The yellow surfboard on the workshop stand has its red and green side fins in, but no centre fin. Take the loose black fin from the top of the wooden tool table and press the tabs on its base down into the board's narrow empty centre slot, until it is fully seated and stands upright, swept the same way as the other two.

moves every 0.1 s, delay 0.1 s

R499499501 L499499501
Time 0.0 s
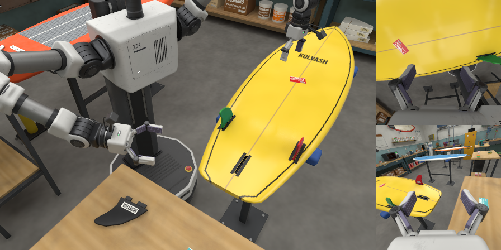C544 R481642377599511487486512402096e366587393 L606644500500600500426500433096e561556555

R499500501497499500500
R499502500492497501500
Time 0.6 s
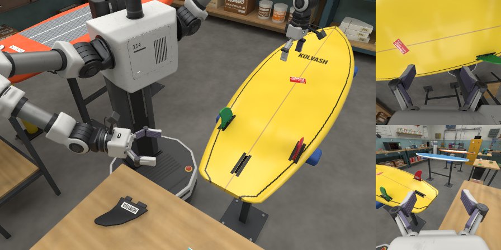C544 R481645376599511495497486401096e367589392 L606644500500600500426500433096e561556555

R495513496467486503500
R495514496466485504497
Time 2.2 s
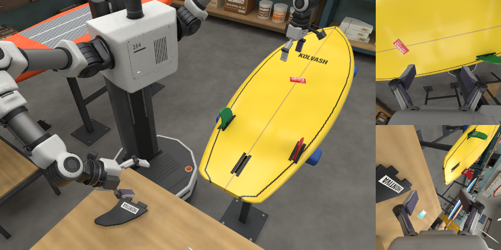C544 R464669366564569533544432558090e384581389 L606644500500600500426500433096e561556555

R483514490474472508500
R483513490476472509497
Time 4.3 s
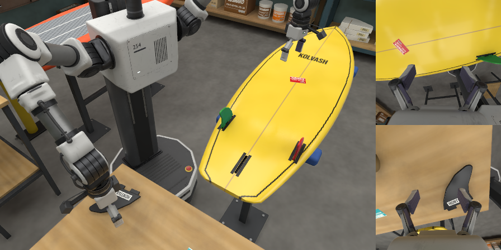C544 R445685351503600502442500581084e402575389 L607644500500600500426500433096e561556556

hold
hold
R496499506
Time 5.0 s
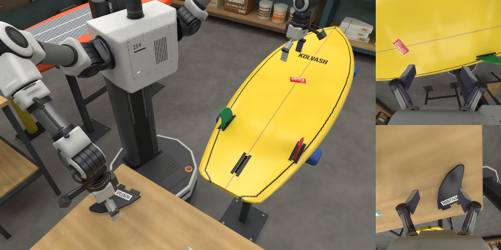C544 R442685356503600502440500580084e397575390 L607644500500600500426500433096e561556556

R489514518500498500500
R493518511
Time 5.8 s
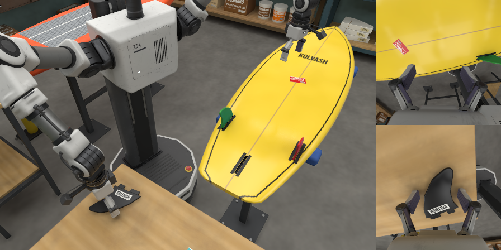C544 R438693362503600502438500579084e392579388 L606644500500600500426500433096e561556556

R499499501500500500460
R499499501500500500460
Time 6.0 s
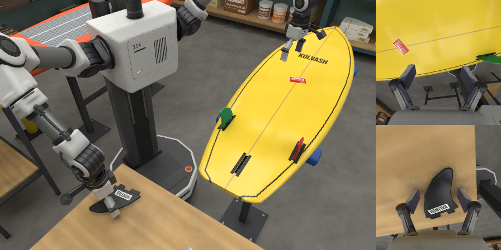C544 R438693362503600502438500579082e392579388 L606644500500600500426500433096e561556555

R499499501500500500460
R500500501500500500460
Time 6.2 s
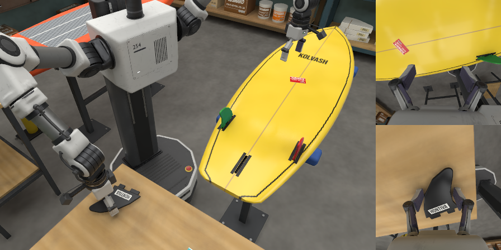C544 R438693362503600502438500579067e392579388 L606644500500600500426500433096e561556555

R500501500500500500490
R500501500499500500490
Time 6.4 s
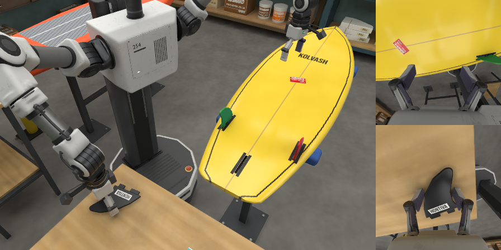C544 R438693362503600502438500579067e392579388 L606644500500600500426500433096e561556555

R499501501500500500490
hold
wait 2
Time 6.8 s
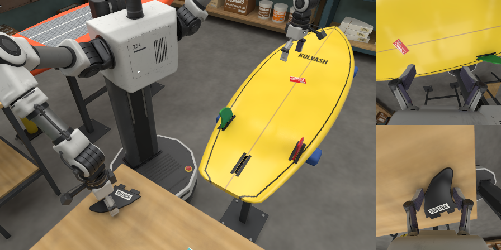C544 R438693362503600502438500579067e392579388 L607644500500600500426500433096e561556555

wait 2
R499499501 L499498501
R499495501e504495499 L499494501e501495498
R499489501e504489499 L499488501e501489497
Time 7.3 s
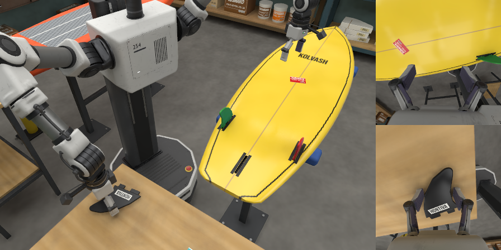C544 R438693362503600502438500579067e392579388 L607644500500600500426500433096e561556555

R499482501e504482499 L499481501e501482497
R499476501e503478500 L499476501e500479497
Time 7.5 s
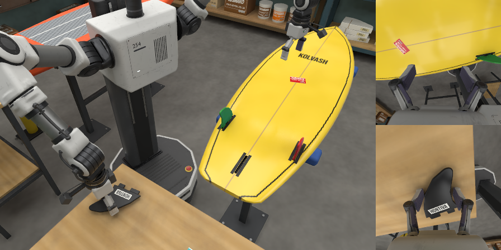C544 R438690362503600503438500579067e392575388 L606641500500600500426500433096e561552556

R499470501e501474502 L499471501e499476497
R499471501e501474501 L499472501e500476497
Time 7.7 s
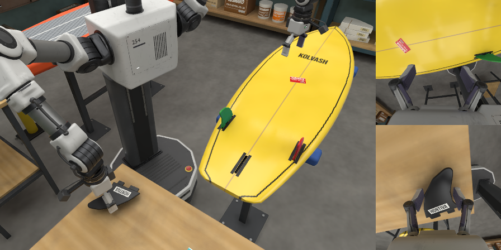C544 R438685362503600502438500579067e392570389 L606636500500600500426500433096e561547556

R499473501e503475500 L499474502e500476497
R499476501e504476499 L500476502e501477497
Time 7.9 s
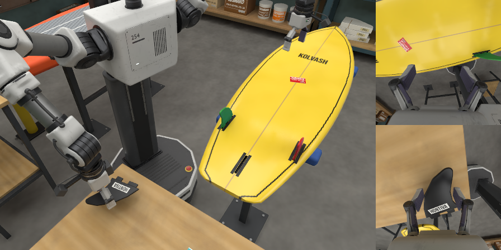C544 R438681362503600502438500579067e392567389 L606632500500600500426500433096e560544556

R500477501e504477499 L500477501e501478497
R500478501e504478499 L500478501e501478496
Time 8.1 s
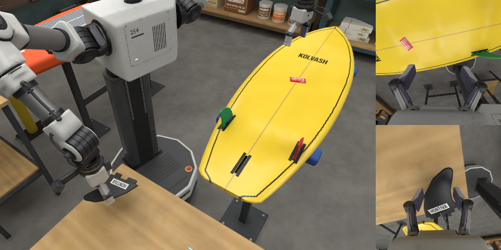C544 R438675362503600503438500579067e392560389 L607626500500600500426500433096e560537556

R499477501e504477499 L499478501e501478496
R499476501e503477499 L499478501e501478497
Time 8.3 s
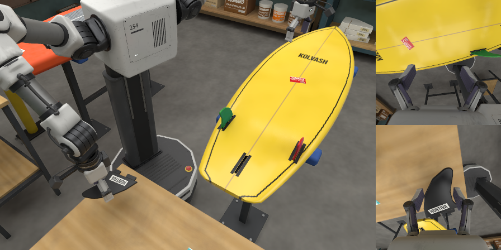C544 R438670362503600503438500579067e392556389 L607621500500600500426500433096e561533556

R499476502e503477500 L499477501e501478497
R499477502e503477500 L499477502e501478497
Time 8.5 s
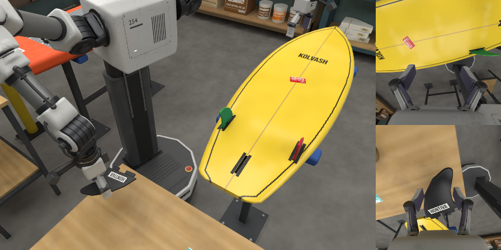C544 R438666362503600502438500579067e392551389 L607617500500600500426500433096e561528556

R499477501e504477499 L499477502e501478497
R499476501e504477499 L499477501e501477497
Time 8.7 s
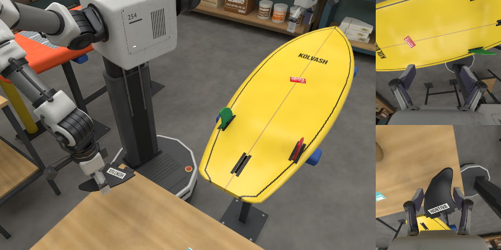C544 R438662362503600502438500579067e392549389 L606613500500600500426500433096e561526556

R499476501e504476500 L499476501e501477496
R499476501e504476500 L499476501e501477496
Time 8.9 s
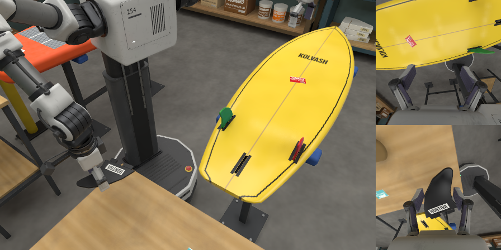C544 R438657362503600503438500579067e392542389 L606608500500600500426500433096e561519556

R499476501e504476499 L500476501e501477497
R499479502e505478498 L500479501e502478496
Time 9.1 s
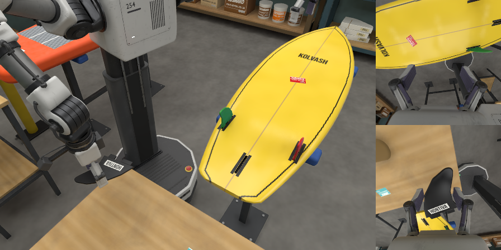C544 R438653362503600502438500579067e392540389 L606604500500600500426500433096e560516556

R499483502e507481497 L499483501e503481496
R499490501e506488498 L499490502e503488496
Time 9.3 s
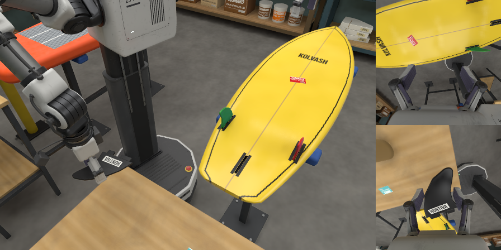C544 R438649362503600503438500579067e392535389 L607600500500600500426500433096e561512556

hold
hold
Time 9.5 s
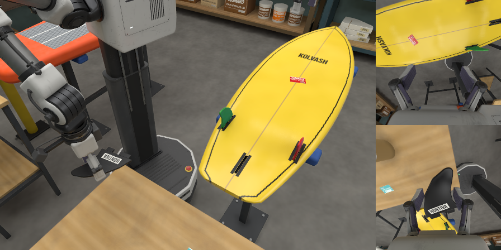C544 R438646362503600503438500579067e393532388 L606598500500600500426500433096e561509556

hold
L499498501
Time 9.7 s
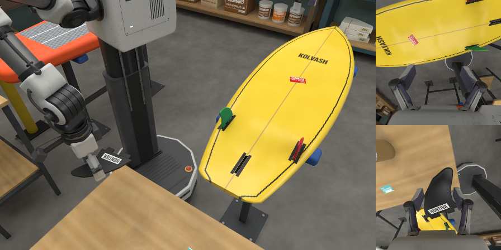C544 R438647362503600503438500579067e393532388 L607598500500600501426500433096e561509556

R499498502
hold
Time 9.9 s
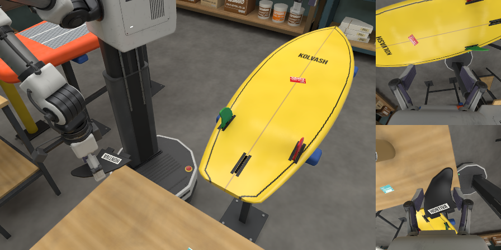C544 R438646362503600503438500579067e392532388 L606597500500600500426500433096e561509556

R504500502499498499500 L502503502499499501500
R511502504498496497500 L506509504498498501500
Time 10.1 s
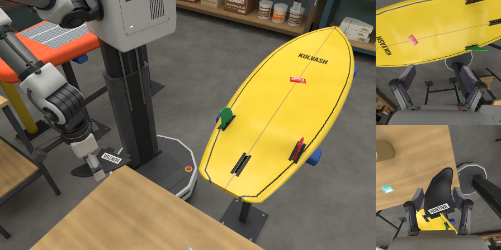C544 R438646362503600502438500579067e392532388 L606597500500600500426500433096e561509556

R520504506498493494500 L510515506497496502500
R527506508497490492500 L513520508497495503500
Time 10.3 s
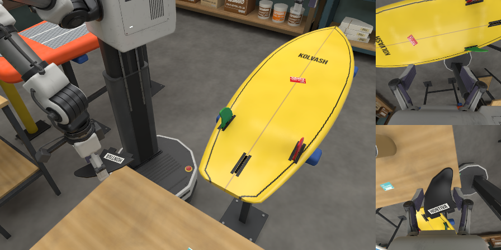C544 R441647363505600501436503576067e395532388 L608600501499600499427498432096e563510556

R536508510495487489500 L518527511496493504500
R544511512493484486500 L523533513494491504491
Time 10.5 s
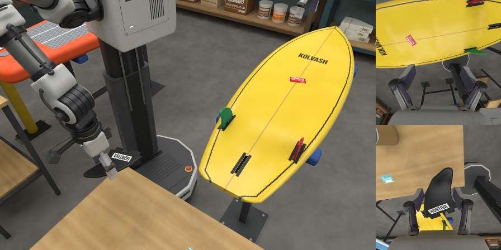C544 R449649364512599499429510569067e403531388 L612606503496600496431494428096e568516559

R552512514491481484500 L527540515492489504500
R555513515489480482500 L529544517491487504484
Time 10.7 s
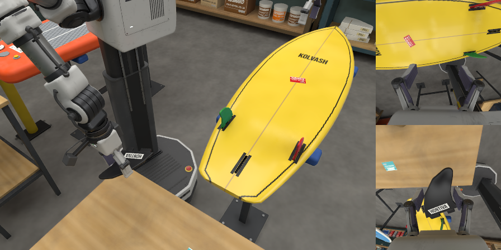C544 R456652366520598496424518562067e407531388 L616611504493599492435489425087e571519561

R552512515488481483500 L528543518491487503500
R546511515488483484500 L526539517491487501500
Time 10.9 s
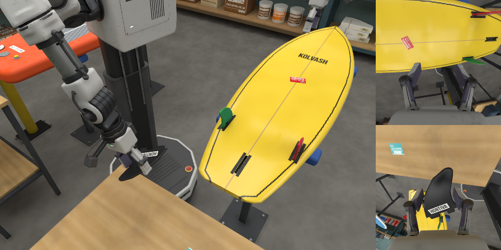C544 R471655369534594491418534546067e423532388 L624623509491598483444481419075e579531566

R541510515486485484500 L524537517491487500489
R542511515483485483500 L524539518490485499500
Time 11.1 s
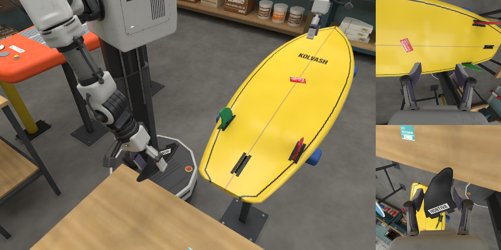C544 R480657371544589487418545534067e432534389 L629631512492597476452475416065e582537570

R545511515481484483500 L526543520489483498489
R547510515480484484500 L528544523489481496500
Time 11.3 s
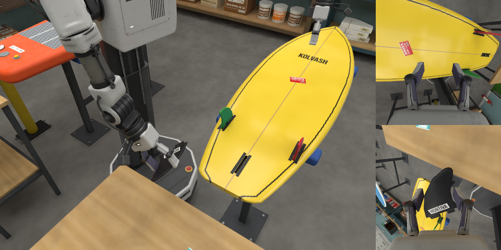C544 R489660374554582481420557518067e442538391 L634639515495595468461469413054e584545574

R546509515479485485500 L529545525489480495488
R543509516478486485500 L527543527489479494500
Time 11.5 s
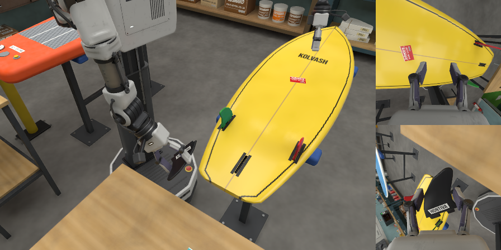C544 R498662377564573476425566501067e453544393 L640649520502592461472463411043e586552578

R541509516477487485500 L525541529490478493488
R539509516476488485500 L524539532491475491500
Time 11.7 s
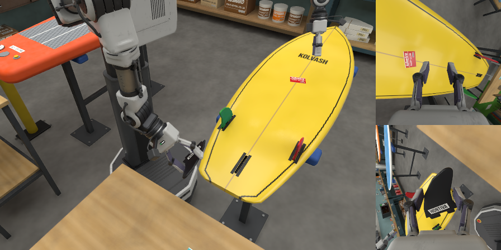C544 R507664380573563472432572484067e463551397 L646658526512589455484457411031e587559582

R537508516476490486500 L522537534494474490489
R533508516478493487500 L518533535498474491500
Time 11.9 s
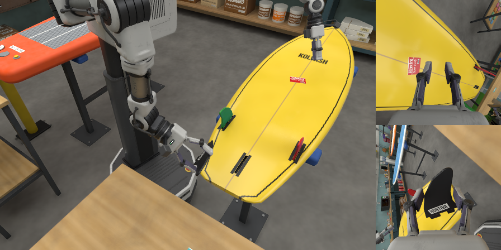C544 R513665382578554469438573471067e467555399 L650664531521586454494454411028e587562583

R530508515479494489500 L514529534500475492489
R531511516477496489500 L509528536503475493500
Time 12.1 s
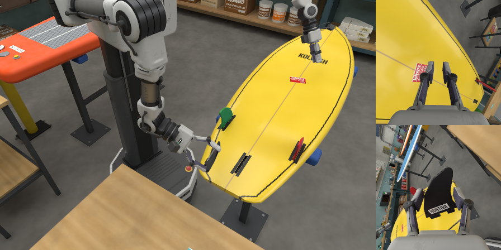C544 R521667386585540465447572455067e477567405 L655672539536584459510453413009e587568585

R533513518475497489500 L505530539508474494491
R533517522473500489500 L500529537511475495500
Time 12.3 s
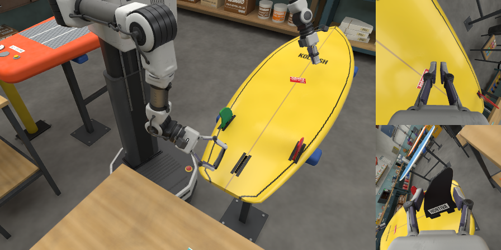C544 R528670389588528461453566442067e482576410 L656679547546583469523455413000e588570584

R532518524474504491500 L496526532512478497500
R527518523477506493500 L492521525512483499500
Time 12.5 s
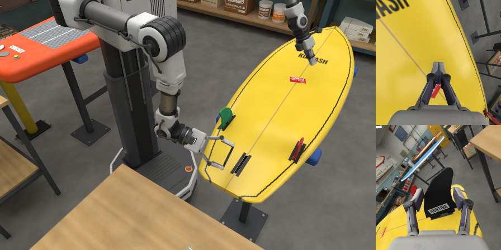C544 R535674393588515456456557431067e487587417 L656685554552584483535461415000e589572581

R521514521482507494500 L492517519511488500500
R514511516487507496500 L492512513509491500500
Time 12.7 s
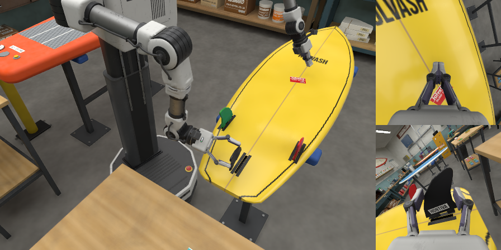C544 R540677398587506450455550426067e490596423 L655689558553585494543468416000e590573577

R509508512492506497500 L493508509507494500500
R505504507495504499500 L495504505505496500500
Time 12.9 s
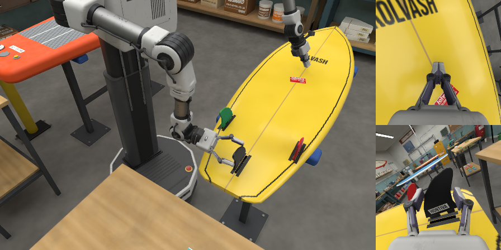C544 R542679400584501446452546425067e491600427 L654691560553585501547471416000e591574573

hold
R499500501
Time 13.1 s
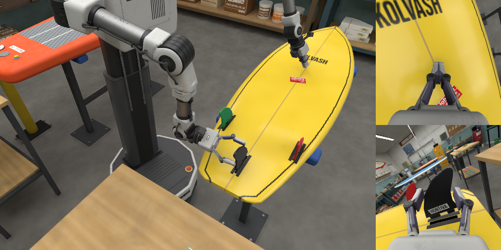C544 R543679401584499445451544425067e491601429 L654691561553585503548473417000e592574572

L498498500
hold
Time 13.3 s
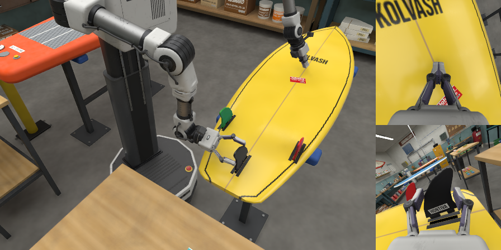C544 R543680401584500445451544425067e491602429 L654691561553585503548473417000e592574572

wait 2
R498498499 L498497500
L498496499
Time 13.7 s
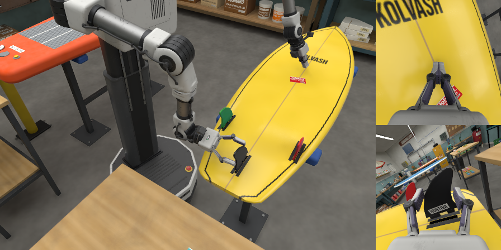C544 R543680401584500445451544425067e491602429 L653691561553585503548473417000e592574572

R498499499
hold
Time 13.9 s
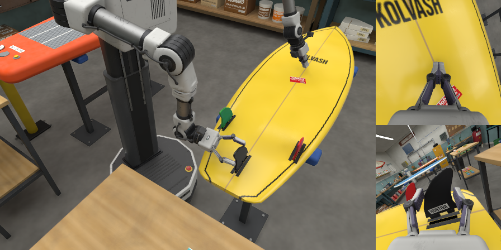C544 R543679401584500445451544425067e491601428 L653691560553585503548473417000e592574572

hold
L498498501
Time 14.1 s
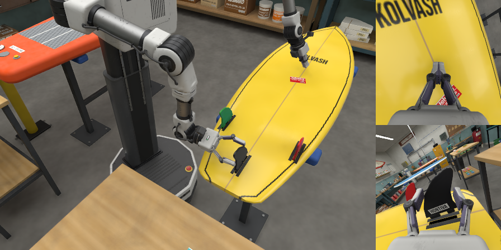C544 R543680401584500445451544425067e491602428 L653691560553585503548473416000e592574572

hold
R499500502500500499500 L498499501
R499502504 L498500500
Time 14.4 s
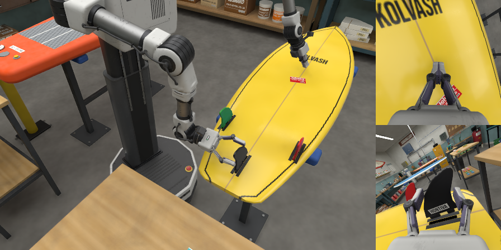C544 R543680401584500445451544425067e491602428 L653691560553585503548473416000e592574573

R499503504499500498500 L498500500
R499503504 L499500500
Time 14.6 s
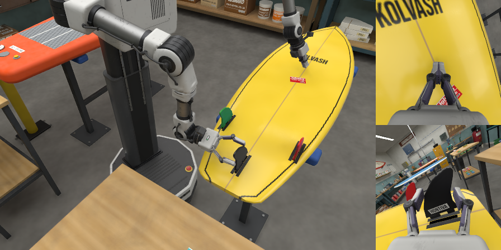C544 R543680402584499445451545425067e491603429 L653691560553585503548473417000e592574572

R499503504499500498500 L499500500
R499503504 L498500500
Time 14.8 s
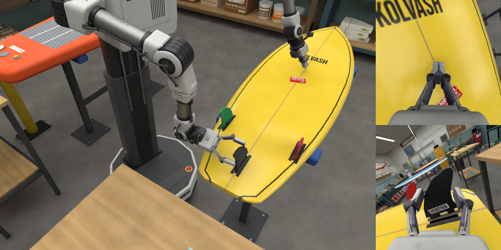C544 R543681402584497445452544425067e490605429 L653692560553585503548473416000e592574571

R499503503499500499500 L498500501
R499503502 L498500501
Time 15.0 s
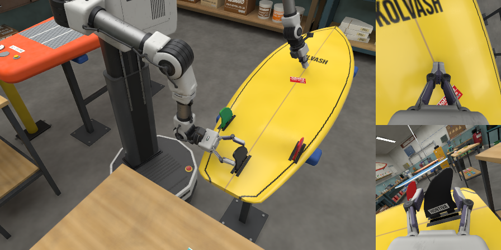C544 R543682403583496445452545424067e490606430 L653692560553585503548473417000e592575571

R499503501500500500500 L499500500
R499503500501500501500 L499500500
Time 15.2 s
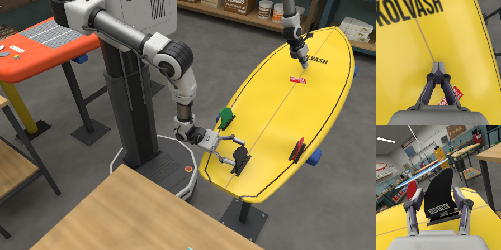C544 R543683403583496445452544424067e490607430 L653693560553585503548473417000e592575571

R500503500502500502500 L499500500
R500503499 L498500500
